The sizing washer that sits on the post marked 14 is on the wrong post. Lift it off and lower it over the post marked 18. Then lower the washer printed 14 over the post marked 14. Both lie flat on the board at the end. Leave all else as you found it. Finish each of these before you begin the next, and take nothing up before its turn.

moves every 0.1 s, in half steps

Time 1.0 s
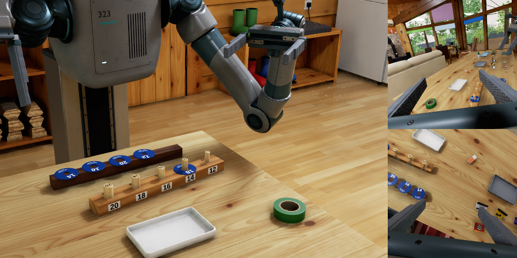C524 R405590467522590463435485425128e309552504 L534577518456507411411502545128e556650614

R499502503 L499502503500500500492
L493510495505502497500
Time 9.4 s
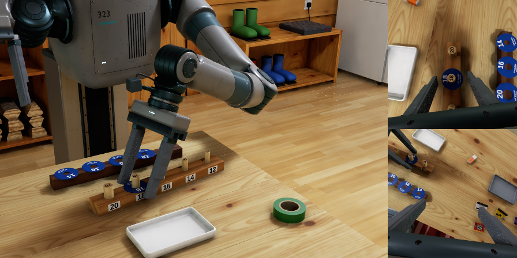C524 R405590467522590463435485425128e310552504 L470634468469590468428500569071e538610552

L499478503
L497456502
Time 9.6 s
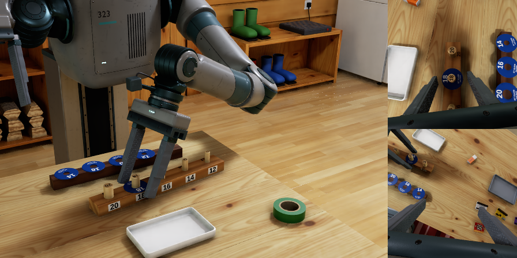C524 R405590467522590463435485425128e310552504 L470633468469590468428500569071e538609552

L487428505
L470418513498502501500
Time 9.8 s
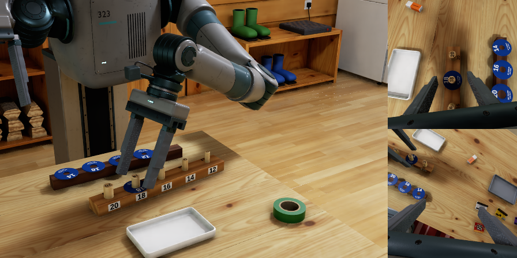C524 R405590467522590463435485425128e310552504 L469627469469589468428500569071e538606551

L438432524498504501500
L406458534498506504500
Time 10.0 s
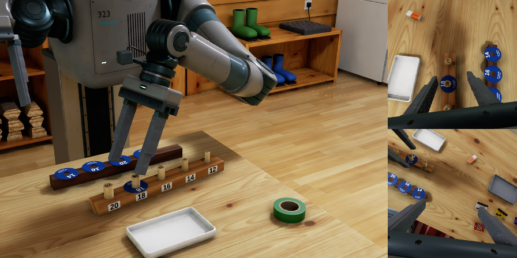C524 R405590467522590463435485425128e310552504 L464621470468589467429500570071e537602548

L383484542499508503500
L375496544498510504500e449484472
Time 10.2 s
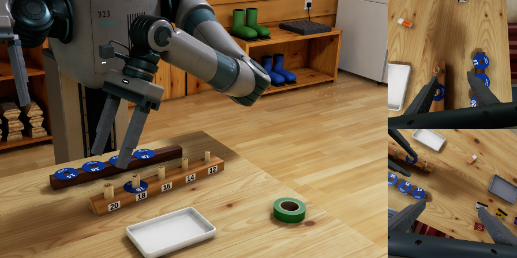C524 R405590467522590463435485425128e310552504 L454620474467589468430500572071e533602546

L377502543497510502500e450482474
L385502541497508502500
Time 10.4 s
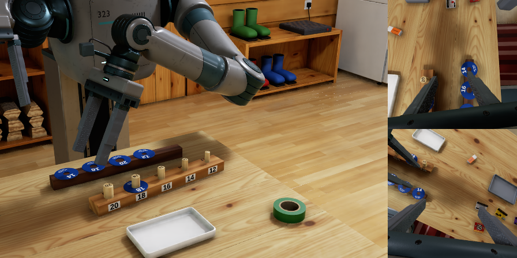C524 R405590467522590463435485425128e310552504 L444620477466588468432501574071e529601544

L403502536498506504500
R499502503 L428502528
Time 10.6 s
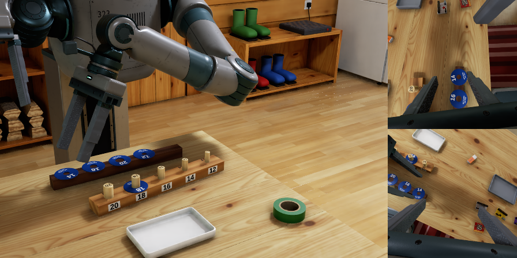C524 R405590467522590463435485425128e310552504 L435620480465588468433500575071e524600542

L459502517499504503500
hold
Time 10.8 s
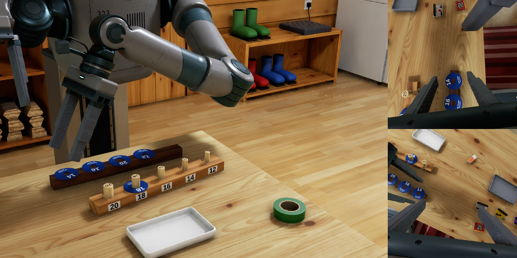C524 R405590467522590463435485425128e310552504 L432620481464588468434500575071e522601542

hold
hold
hold
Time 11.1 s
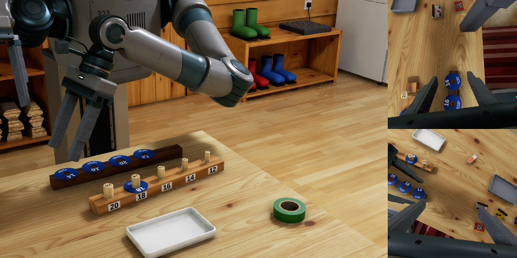C524 R405590467522590463435485425128e310552504 L432620481463587468434500576071e521601541

L501520502
L503538501
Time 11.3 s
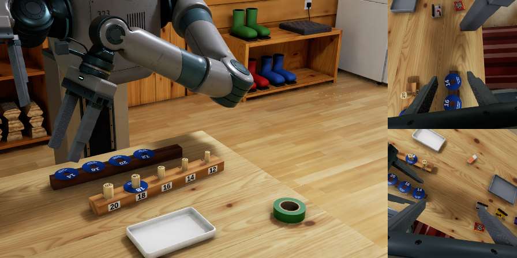C524 R405590467522590463435485425128e310552504 L432621481463587468435500576071e521601542

L503556501
L503562501
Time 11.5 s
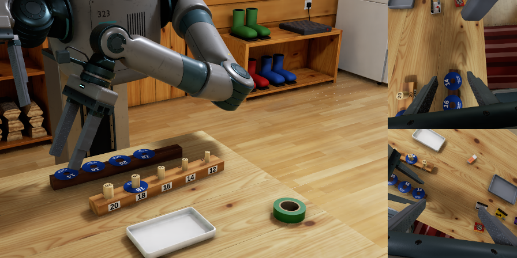C524 R405590467522590463435485425128e310552504 L432626481463587468434500576071e522604543

L501558502
L501548502
